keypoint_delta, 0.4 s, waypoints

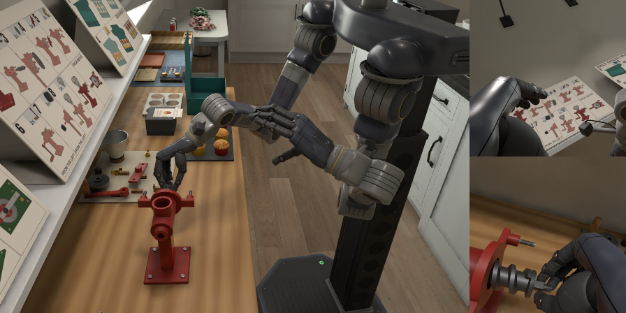R -157 619 818, -5 93 -37, -99 0 13, 8, tips 15 34 124, 21 57 126, 4 57 126, -12 53 122, -28 57 110. L 80 400 705, -80 40 44, 37 92 -14, 96, tips 15 12 123, 21 -106 124, 4 -106 125, -13 -107 122, -28 -104 102. Base. Camera 781, 1 54 84, 100 -2 0

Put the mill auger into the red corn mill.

R500496492491501502508501500t501508498i500494498m500499499r500498500l500496499 L500500500501500500500500500 B500500500
